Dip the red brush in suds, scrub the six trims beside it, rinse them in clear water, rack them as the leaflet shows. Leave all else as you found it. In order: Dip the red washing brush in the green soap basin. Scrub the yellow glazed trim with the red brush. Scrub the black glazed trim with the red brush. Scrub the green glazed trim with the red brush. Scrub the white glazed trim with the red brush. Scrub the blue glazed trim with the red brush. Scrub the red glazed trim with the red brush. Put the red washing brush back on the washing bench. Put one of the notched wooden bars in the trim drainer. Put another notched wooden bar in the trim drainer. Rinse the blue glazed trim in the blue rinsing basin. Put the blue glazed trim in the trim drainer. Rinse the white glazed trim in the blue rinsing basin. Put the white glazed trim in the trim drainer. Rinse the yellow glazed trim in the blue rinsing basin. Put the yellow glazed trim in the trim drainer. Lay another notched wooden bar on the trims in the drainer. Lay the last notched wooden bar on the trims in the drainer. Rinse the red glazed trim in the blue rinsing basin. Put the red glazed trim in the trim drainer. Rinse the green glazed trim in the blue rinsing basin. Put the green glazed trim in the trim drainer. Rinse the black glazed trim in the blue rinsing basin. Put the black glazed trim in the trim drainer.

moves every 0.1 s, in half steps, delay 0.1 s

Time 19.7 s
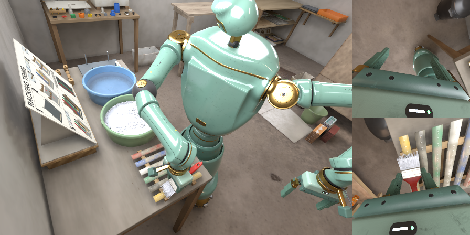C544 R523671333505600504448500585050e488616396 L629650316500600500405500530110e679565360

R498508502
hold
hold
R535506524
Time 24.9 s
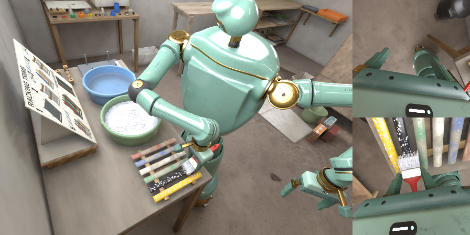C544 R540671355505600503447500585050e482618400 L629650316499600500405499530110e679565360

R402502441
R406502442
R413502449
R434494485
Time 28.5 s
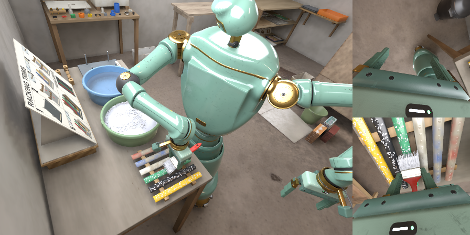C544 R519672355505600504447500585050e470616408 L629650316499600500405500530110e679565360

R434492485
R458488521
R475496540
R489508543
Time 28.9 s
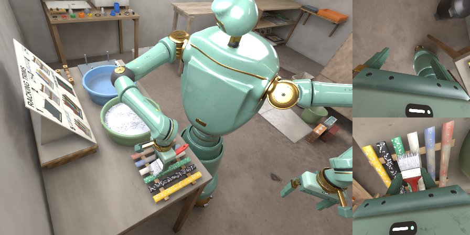C544 R509671357505600503448500585050e464614413 L629650316499600500405500531110e679565360

R527510547
R566504552
R590500555
R592500558e530528481
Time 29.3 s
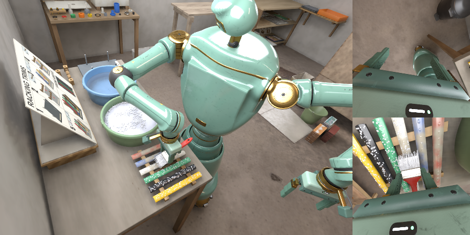C544 R520672367504600503448500585050e464617413 L629650316500600500405500530110e679565360

R590500557
R575500547
R514500511
R448500469
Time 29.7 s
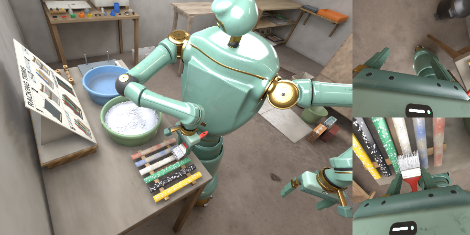C544 R532672374504600503447500585050e469621410 L629650316499600500405499531110e679565360

R410500445
R403502439
R406502442
R421502450
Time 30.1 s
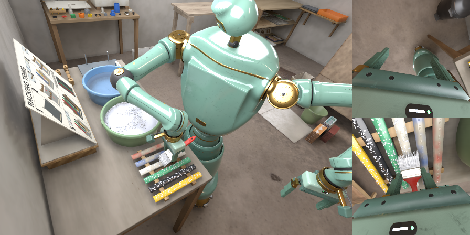C544 R514672363505600504447500585050e463616415 L629650316499600500405500530110e679565360

R483502491
R551502533
R590500557
R597500561
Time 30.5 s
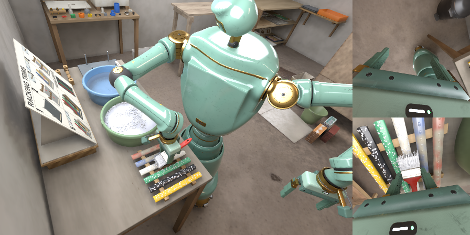C544 R520672367504600503448500585050e464617414 L629650316500600500405500531110e679565360

R594500558
R579500552
R516500511
R448500469
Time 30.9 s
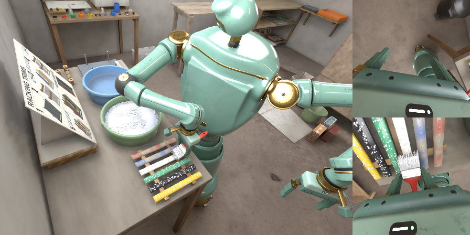C544 R532672374504600503447500585050e469620410 L629650316499600500405499530110e679565360

R410500445
R404502442e472488524
R408502442
R415502447
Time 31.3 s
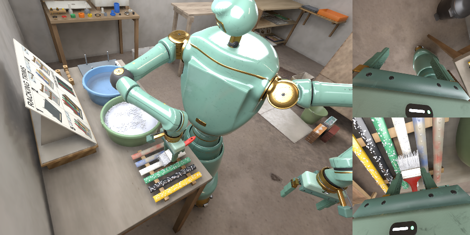C544 R512672362505600504448500585050e463616414 L629650316499600500405499530110e679565360

R445502467
hold
hold
R500500500
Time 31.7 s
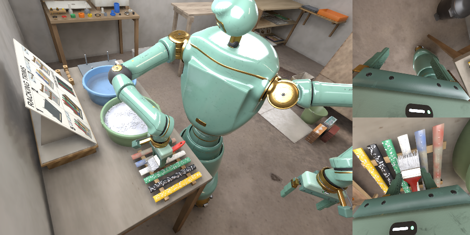C544 R507672359505600503448500585050e462615415 L629650316499600500405500530110e679565360

R497500504
R489494520
R479488539
R479496543
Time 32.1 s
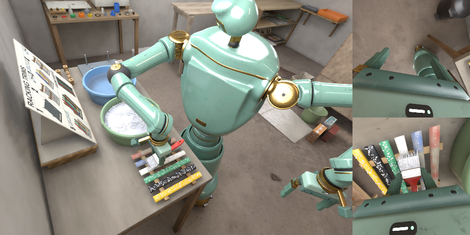C544 R504671364505600503448500585050e459614419 L629650316499600500405499531110e679565360

R491510541
R529512543
R566504552
R590502557
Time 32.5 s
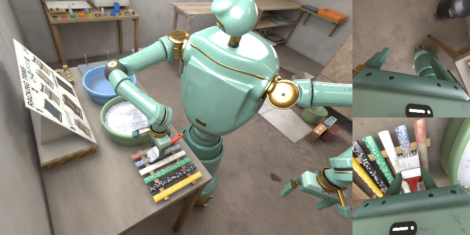C544 R510672372504600502448500585050e457616422 L629650316500600500405500530110e679565360

R595502560
R592502558
R577502549
R516502511
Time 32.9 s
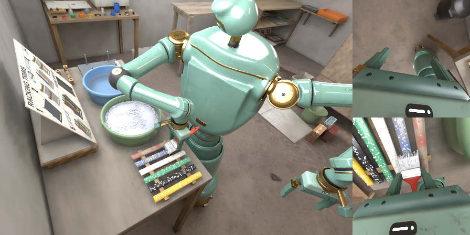C544 R529672384504600502448500585050e463620417 L629650316500600500405500530110e679565360

R450502469
R413502447
R404502442
R406502442
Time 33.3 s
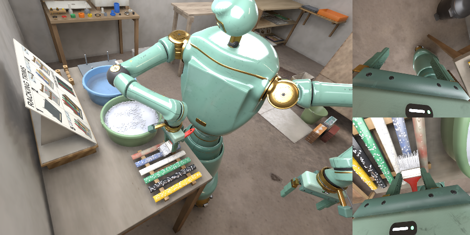C544 R514672375505600503447500585050e458617421 L629650316500600500405500531110e679565360

R421502450
R482502489
R550502531
R588502555e521528483
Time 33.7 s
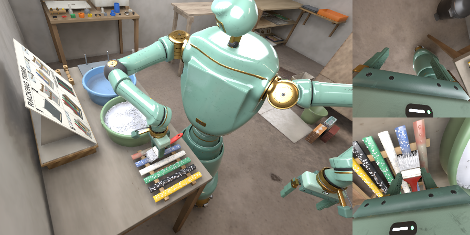C544 R509672372504600503448500585050e457616422 L629650316500600500405500531110e679565360

R597502561
R595502560
R579502552
R518502513
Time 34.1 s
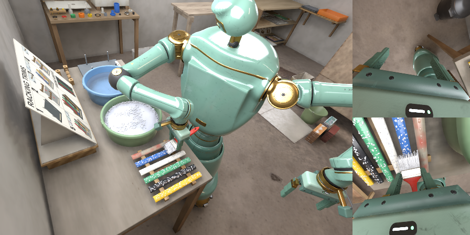C544 R529672384504600502448500585050e463621417 L629650316500600500405500530110e679565360

R450502469
R412502445
R405502440
R407502440
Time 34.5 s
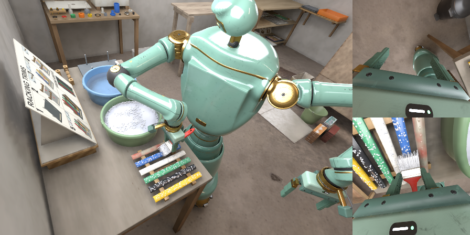C544 R514672375505600503448500585050e458617421 L629650316500600500405500530110e679565360

R413500447500504500500
R437494475500520500500
R466488507500534502500
R486496522500538502500
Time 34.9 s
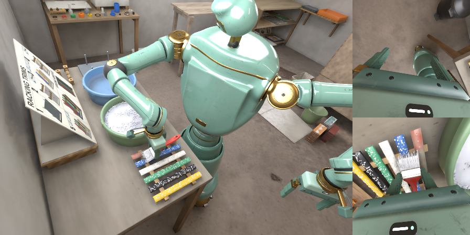C544 R500671369505600503459500591050e454615425 L629650316500600500405500531110e679565360

R500508526500536500500
R533510536500522500500
R567504548
R588502557
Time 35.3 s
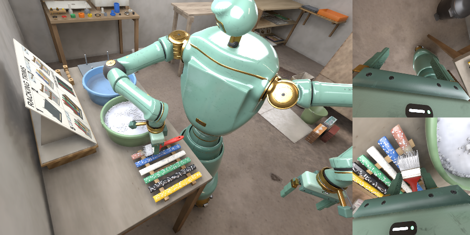C544 R507672377505600501476500597050e454619428 L629650316500600500405500530110e679565360

R593500560
R592500558
R577500547
R515500509
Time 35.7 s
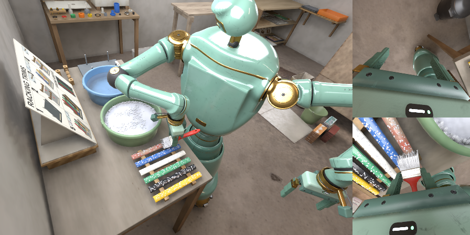C544 R525672388505600501475500597050e460623422 L629650316500600500405500530110e679565360

R449500467
R410500447
R404502442
R406502442
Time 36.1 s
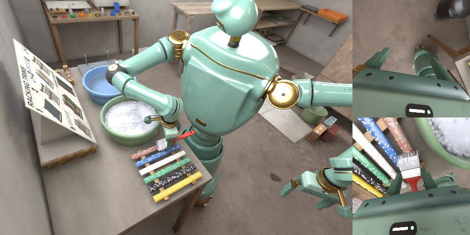C544 R510672379506600502475499597050e455620427 L629650316500600500405500531110e679565360

R421502450
R482502489
R549502533
R590502557
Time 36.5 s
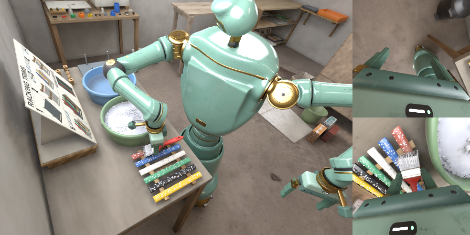C544 R506672377505600502475500597050e454618428 L629650316500600500405500531110e679565360

R597500561
R595500560e531532471
R579500552
R516500511
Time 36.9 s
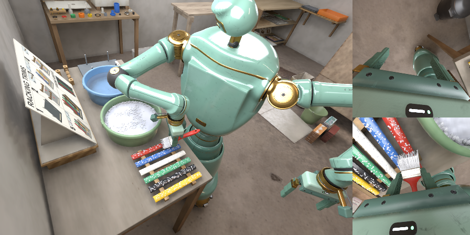C544 R526672389505600502475500597050e460624422 L629650316500600500405500530110e679565360

R449500467
R410500445
R404502442
R406502442
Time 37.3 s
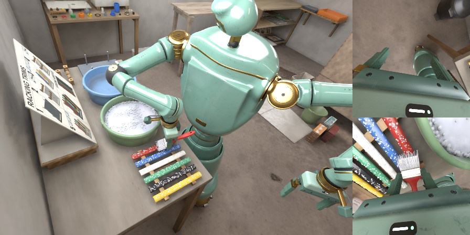C544 R510672379506600502475499597050e455620427 L629650316500600500405500530110e679565360

R415502447
R445502467
hold
hold
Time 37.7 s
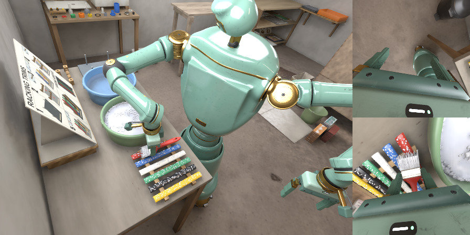C544 R499672372505600502475499597050e453617429 L629650316500600500405500530110e679565360

hold
R500472500
R500440500
R500412500
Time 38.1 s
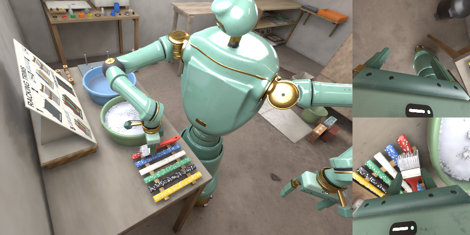C544 R498666372505600502475500597050e452614428 L629650316500600500405500531110e679565360

R498402498498496500500
R487412482491476503500
R474434463485454506500
R465466452481440507500
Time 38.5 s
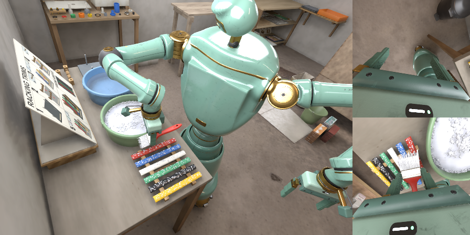C544 R495647366503600495454506588050e451602427 L629650316500600500405500530110e679565360

R462492447478436509500
R462508447476436508500
R462512445476436508500
R462512445476434508500
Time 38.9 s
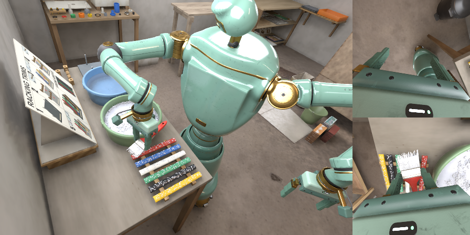C544 R487649356503598483421513560050e450600428 L629650316500600500405500531110e679565360

R462512445474434508500
R464512447475434506500
R464512447477434506500
R464512447476434508500
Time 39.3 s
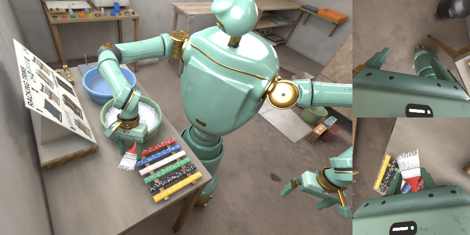C544 R478651343511594468401514506050e450603429 L629650316500600500405500530110e679565360

R466512448474436508500
R468514448474436508500
R468520448476436508500
R474540449479440507500
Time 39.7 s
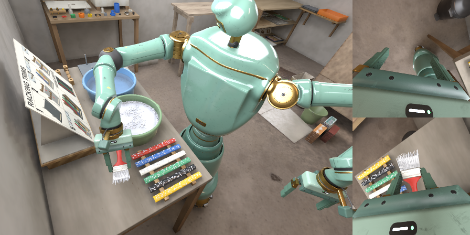C544 R471655332523589461410505458050e452606426 L629650316500600500405500530110e679565360

R484564451481450505500
R499586459487470504500
R511596471
R513584480
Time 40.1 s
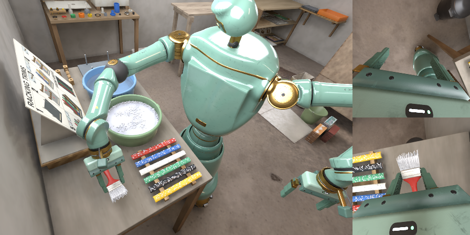C544 R471673324529587460419500441050e459615418 L629650316500600500405500531110e679565360

R512566486
R510550489
R507540493
R505524497
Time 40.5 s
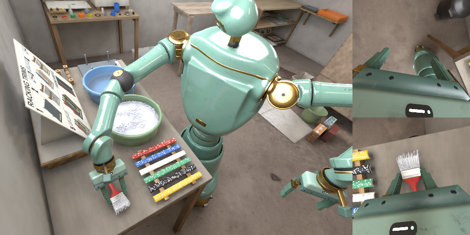C544 R473682322528587460419500441050e465621415 L629650316500600500405500531110e679565360

hold
R502502500
hold
hold
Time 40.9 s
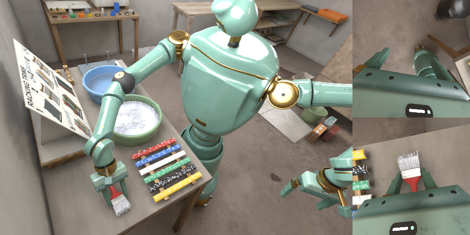C544 R473683322528587461419500441050e465621414 L629650316500600500405500530110e679565360

R502500500498500498514
hold
R500500500
hold
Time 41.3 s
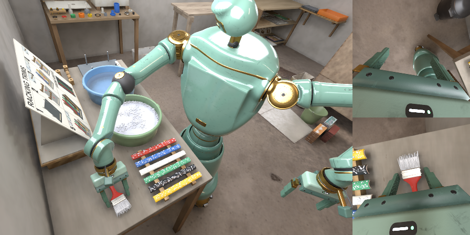C544 R473684322529587460419500441064e465622414 L629650316500600500405500530110e679565360

hold
hold
R495472505
R492446513
